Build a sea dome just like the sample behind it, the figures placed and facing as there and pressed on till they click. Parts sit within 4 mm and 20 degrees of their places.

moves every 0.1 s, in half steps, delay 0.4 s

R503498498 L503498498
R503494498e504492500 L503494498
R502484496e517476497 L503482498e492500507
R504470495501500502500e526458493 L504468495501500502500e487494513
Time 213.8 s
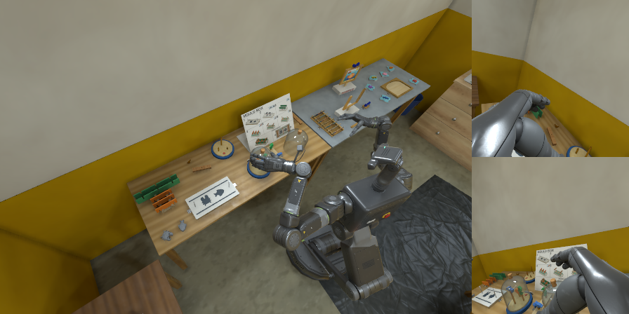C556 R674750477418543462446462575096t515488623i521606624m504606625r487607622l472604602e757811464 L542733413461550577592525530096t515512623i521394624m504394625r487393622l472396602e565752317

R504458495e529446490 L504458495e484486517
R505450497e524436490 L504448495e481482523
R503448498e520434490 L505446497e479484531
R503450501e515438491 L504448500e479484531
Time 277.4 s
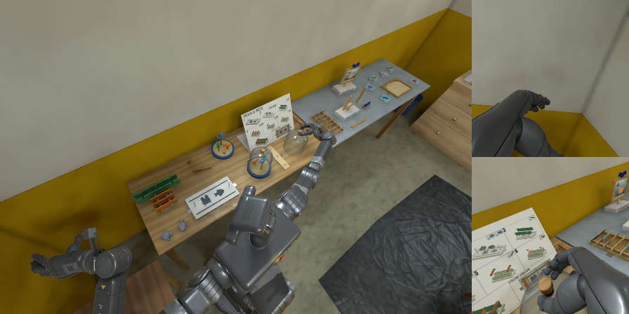C556 R620786498428565526534500594030t515523625i524568626m506568626r490540566l479539560e607764397 L368687293435549557574525563096t515512623i521394624m504394625r487393622l472396602e421708213

Ri500494500m500494500
Ri500499500m500494500
R497500499498500501500m500494499
Rt500501500m500493499
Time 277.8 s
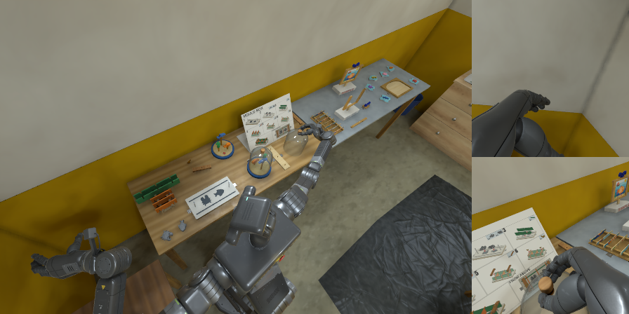C556 R620786498428565526534499594022t515525625i524562626m506562626r490540566l479539560e607764397 L368687293435549557574525563096t515512623i521394624m504394625r487393622l472396602e421708213

Rm500495499
Rt500507499i499495498m499497498l500500499
Rt501513498i499492498m499496497r500500497l500500498
Rt501517496i499492497m499493496l501500497
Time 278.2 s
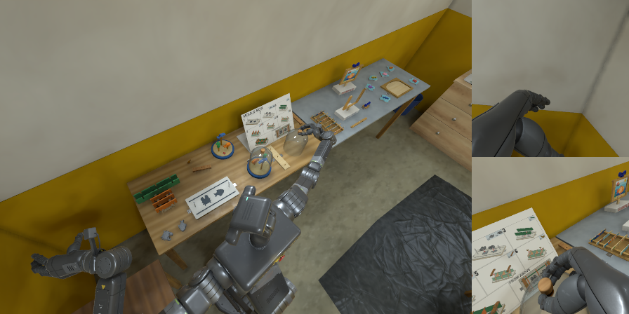C556 R620786498428564526534500594021t515523624i524561626m507557626r490540566l479539560e607764397 L368687293435549557574525563096t515512623i521394624m504394625r487393622l472396602e421708213

Ri499493498r500500497
Ri498492498m500492497r500500497l501501497
Rt501514497i498493498m500493497r500500497
Rt501516497i498492498m499492497r500500497l500500498
Rt501514497i499493498m499494497r500500497l500500498
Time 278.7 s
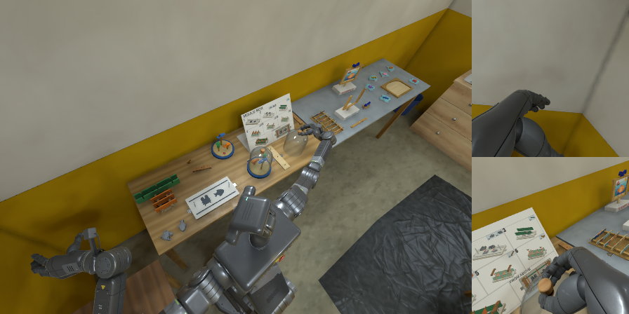C556 R620786498428564526533500594018t515525624i524559625m506556625r490540563l479539557e607764397 L368687293435549557574525563096t515512623i521394624m504394625r487393622l472396602e421708213

Rt501516496i499492497m499493497l500500498
R497496502r500501497l500501498
R497490502l500501498
R491476501t501514497i499493498m500494497
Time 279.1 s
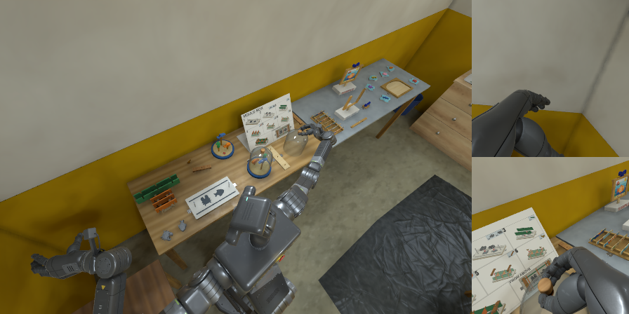C556 R620786498428564526534500594018t515524625i524559626m506556626r490540560l479539554e607764397 L368687293435549557574525563096t515512623i521394624m504394625r487393622l472396602e421708213

R484460496t502512497i499494498r500501499l500501499
R471440492502498499500t502514497i499493498
R460426489t502512497r499502499l500501499
R451412488500496500500t502514497i498493498
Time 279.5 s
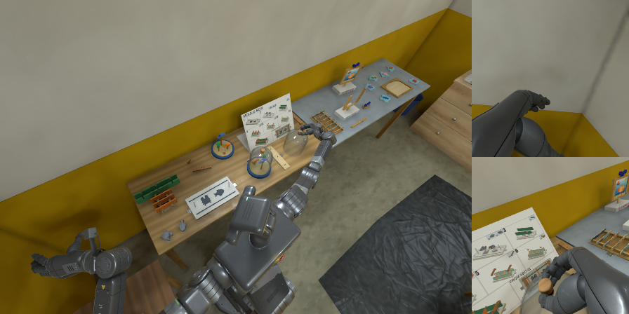C556 R619785498428564525534501594018t514525624i524559626m506556626r490541557l479540552e607764397 L369687293435549557574525563096t515512623i521394624m504394625r487393622l472396602e421708213

R442412486t502515496i498492497m499493496
R437410485500496500500t503516496
R434416484500496500500m499493497
R431418483501494502500
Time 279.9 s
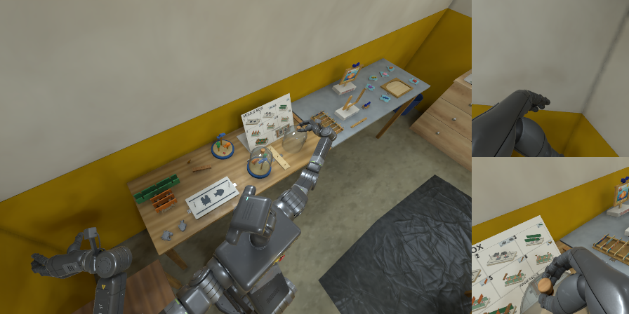C556 R612772496428565525532500595018t515524624i524559626m507556626r490542556l478542551e607766396 L368687293435549557574525563096t515512623i521394624m504394625r487393622l472396602e421708213

R427422484
R421424482500494500500
R417428483500494500500
R415434484500494500500
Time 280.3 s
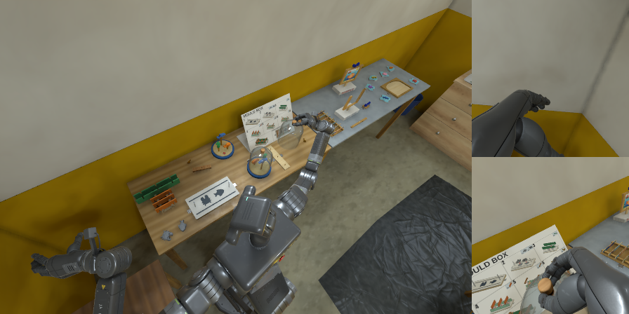C556 R598753493427565523529500596018t515525624i524559626m506556626r490543556l478542551e605766397 L368687293435550557574525563096t515512623i521394624m504394625r487393622l472396602e421708213

R412440483
R409446485501494502500
R405454485501494502500
R401462488500494500500
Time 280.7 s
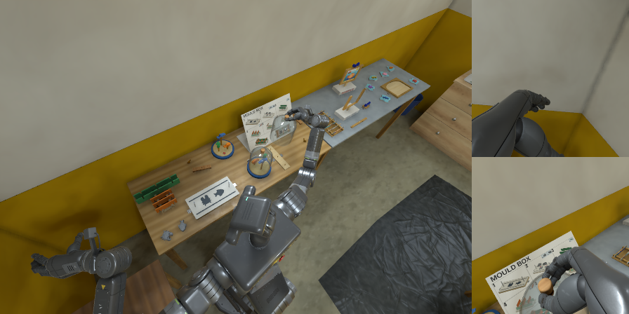C556 R583741489427565520527500596018t515525624i524559626m506556626r490543556l478542551e604764400 L368687293435550557574525563096t515512623i521394624m504394625r487393622l472396602e421708213

R401470488500494500500
R400478490500492500500
R400486490499494503500
R400494493499494503500
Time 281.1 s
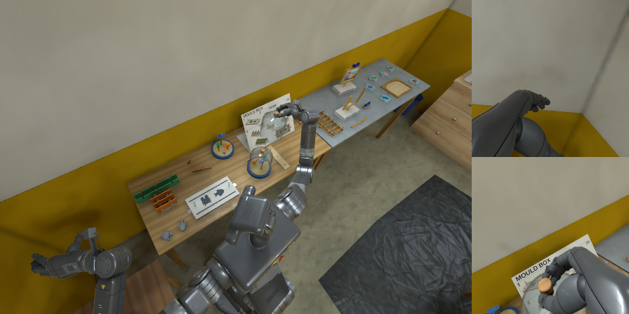C556 R561731486426565518523500597018t515525624i524559626m506556626r490543556l478542551e601761404 L368687293435550557574525563096t515512623i521394624m504394625r487393622l472396602e421708213

R397502497500494500500
R398508499500492500500
R398514501501492502500
R400520505501492502500
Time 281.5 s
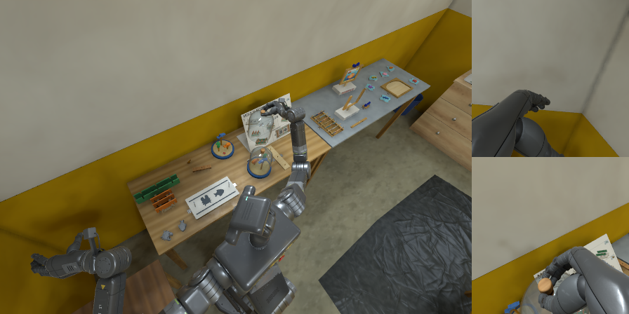C556 R541729484425564514518500598018t515525624i524559626m506556626r490543556l478542551e596759408 L368687293435550557574525563096t515512623i521394624m504394625r487393622l472396602e421708213

R402524508500494500500
R404528512500494500500
R407530517500492500500
R415530519500492500500
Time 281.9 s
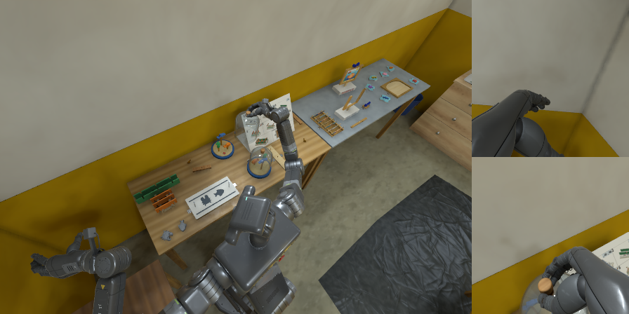C556 R523732484424564511514500599018t515525624i524559626m506556626r490543556l478542551e586760411 L368687293435550557574525563096t515512623i521394624m504394625r487393622l472396602e421708213

R424526521501494502500
R436522522501496502500
R448518522500496500500
R460512519500496500500
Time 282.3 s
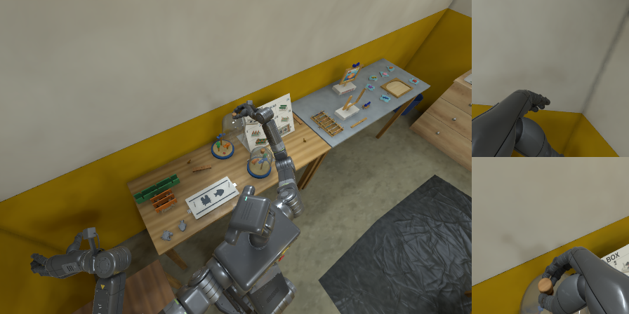C556 R502739488424565506508500600018t515525624i524559626m506556626r490543556l478542551e574761413 L368687293435550557574525563096t515512623i521394624m504394625r487393622l472396602e421708213

R472508515500496500500
R481504511
R491502508
hold
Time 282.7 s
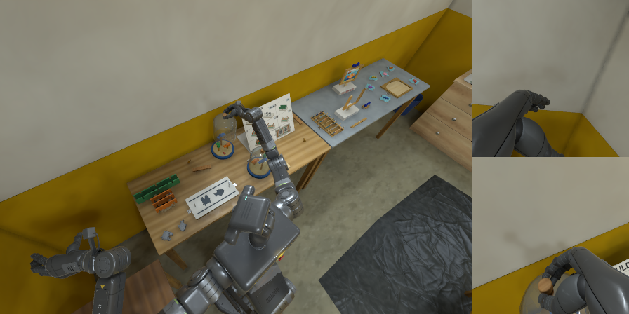C556 R492742492424565504505500600018t515525624i524559626m506556626r490543556l478542551e565760415 L368687293435550557574525563096t515512623i521394624m504394625r487393622l472396602e421708213

R500496500501500502500
hold
hold
hold
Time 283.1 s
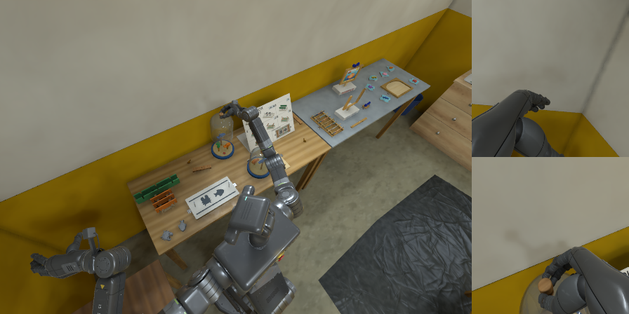C556 R489744494424565503504500600018t515525624i524559626m506556626r490543556l478542551e563759415 L368687293435550557574525563096t515512623i521394624m504394625r487393622l472396602e421708213

hold
R503498498
R505498497
hold
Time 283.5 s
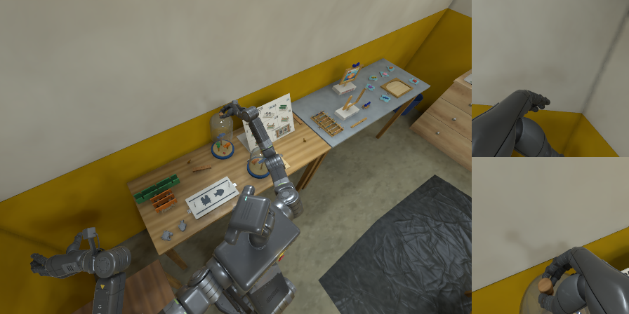C556 R489743494423564503504500600018t515525624i524559626m506556626r490543556l478542551e563759415 L368687293435550557574525563096t515512623i521394624m504394625r487393622l472396602e421708213

R506496499
hold
hold
Rt502517496m500494498
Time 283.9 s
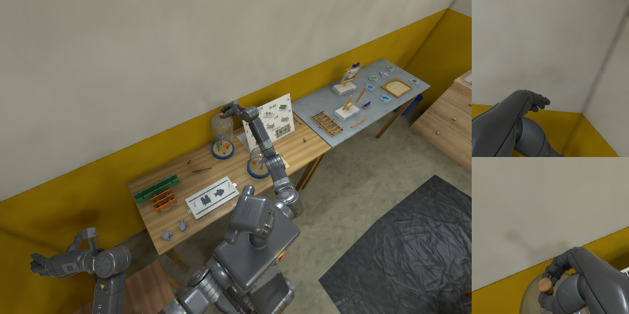C556 R489744493423564503504500600018t515525624i524559626m506556626r490543556l478542551e563759415 L368687293435550557574525563096t515512623i521394624m504394625r487393622l472396602e421708213

R500500500
R500508500
R500520500
R501536502499500498500
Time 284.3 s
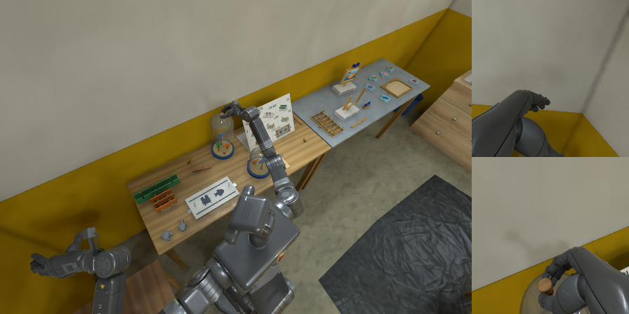C556 R490743493423564503504500600018t515525624i524559626m506556626r490543556l478542551e563759415 L368687293435550557574525563096t515512623i521394624m504394625r487393622l472396602e421708213

R502550503
R501564502
R501574502
R503578501
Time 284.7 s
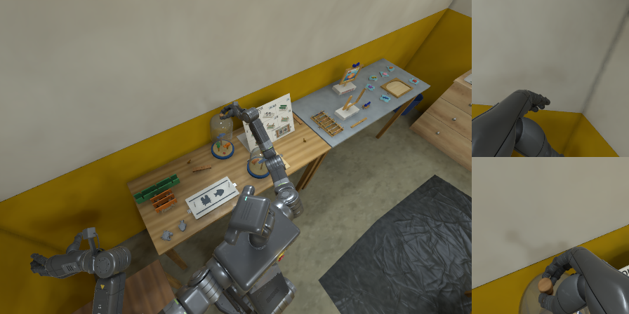C556 R489749494424565503504500600018t515525624i524559626m507556626r490543556l478542551e564761414 L368687293435550557574525563096t515512623i521394624m504394625r487393622l472396602e421708213

R503578501
R502574499
R501564497
R502550499
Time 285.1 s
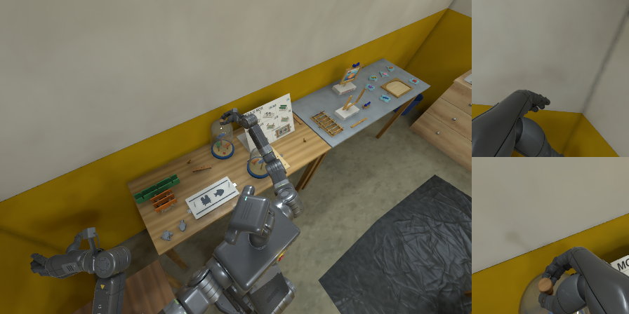C556 R489765494424565503504500600018t515525624i524559626m507556626r490543556l478542551e565767410 L368687293435550557574525563096t515512623i521394624m504394625r487393622l472396602e421708213

R502536499
R502528499
R502522499
R502516499
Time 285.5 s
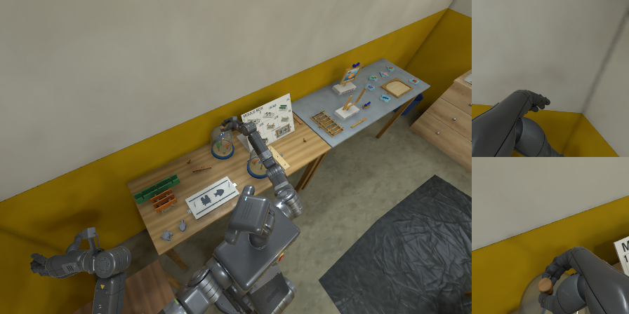C556 R489777494424565503504500600018t515525624i524559626m507556627r490543556l478542551e566773406 L368687293435550557574525563096t515512623i521394624m504394625r487393622l472396602e421708213

R500506500
hold
hold
R503502501
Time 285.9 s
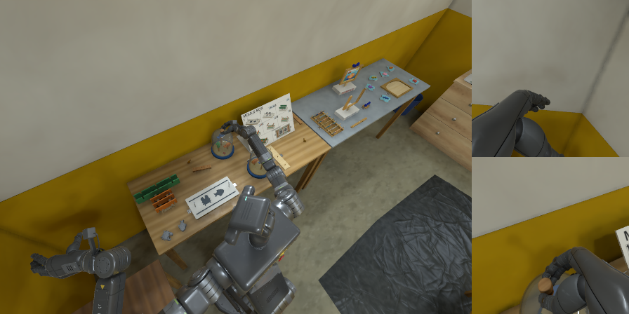C556 R489781494424565503504500600018t515525624i524559626m507556626r490543556l478542551e566774405 L368687293435550557574525563096t515512623i521394624m504394625r487393622l472396602e421708213

hold
Rt502514496i498493498m499494497
Rt501506499i499497499m499498499
Rt500499500i500501500m500501500
Rt500499500
Rt500499500i500502500m500502500
Rt500498500i500502500m500503500
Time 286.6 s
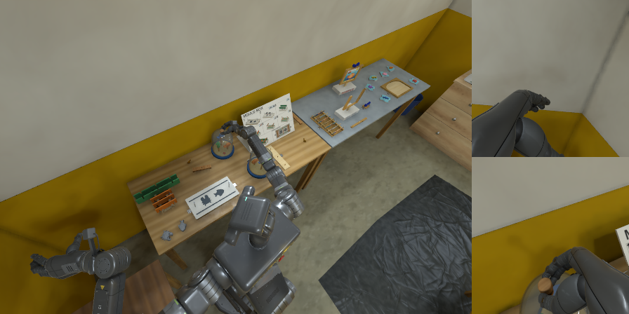C556 R489782494424565503504500600018t515525624i524559626m507556626r490543556l478542551e566774405 L368687293435550557574525563096t515512623i521394624m504394625r487393622l472396602e421708213

R500502500t500496500i500505500m500506501
Rt500492500i500511500m500518500r500497503l500499501
Rt500491500i500513500m500525499r500498506l501498506
Rt500495500m499524498r500499505l500498504
Rt500500499m499507499r500500503l501498504
Rt500503500m500497501r500500502l501499503
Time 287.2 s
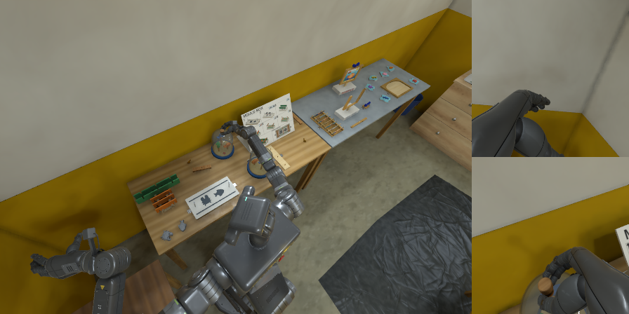C556 R489782494424565503504500600030t515519625i524567626m507562625r490542556l478541551e566774405 L368687293435550557574525563096t515512623i521394624m504394625r487393622l472396602e421708213

Rm500494501r500500502
R507494500r500500502
R514490501m500498500r500500502l500500502
R528480497r500500502
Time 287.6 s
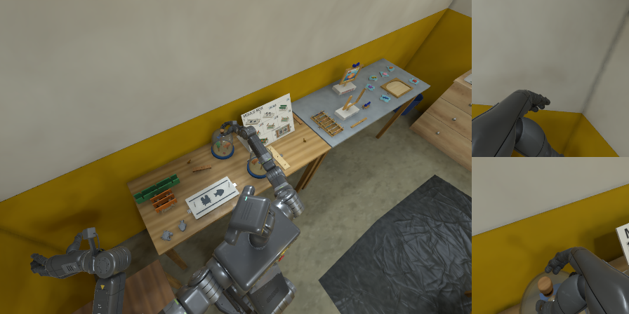C556 R489782494424565503504500600048t515516624i524576626m506581625r490540562l479539556e566774405 L368687293435550557574525563096t515512623i521394624m504394625r487393622l472396602e421708213

R542470493r500500502
R558458484e557494498
R566450474
R573442465
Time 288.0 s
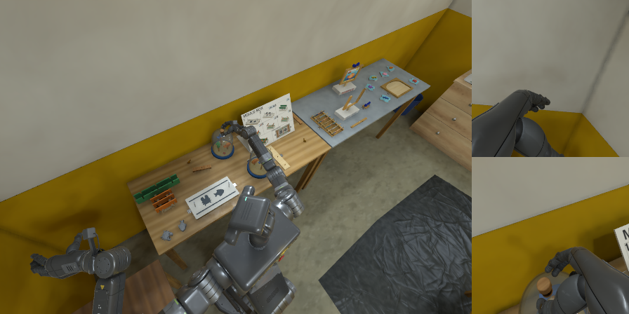C556 R491781494424565503504500600045t515517625i524576626m506577625r490540564l479538559e568774405 L368687293435550557574525563096t515512623i521394624m504394625r487393622l472396602e421708213

R572440461
R571442459
R568444461
R552456471
